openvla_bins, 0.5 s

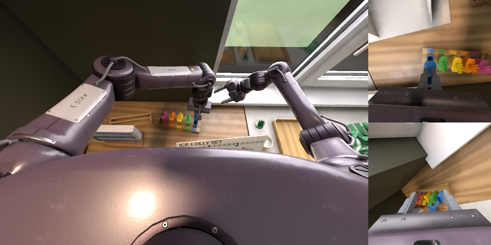R 199 -144 745, -61 17 77, 62 71 33, 65. L 73 -43 737, 0 41 91, -98 -20 9, 7. Base. Head 0 66. Camera 847, 0 -40 -92

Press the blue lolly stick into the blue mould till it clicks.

128 128 128 128 128 128 152 127 133 140 128 128 128 1 128 128 128 128 128
